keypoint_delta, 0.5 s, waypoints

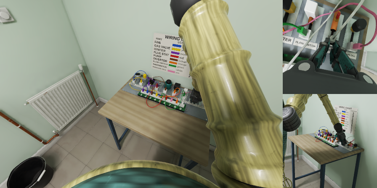R 411 635 592, 24 87 44, 88 -1 -47, 12. Base. Camera 684, 0 69 72, 100 0 0

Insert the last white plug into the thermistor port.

R500498500486501507511501494 B500500500
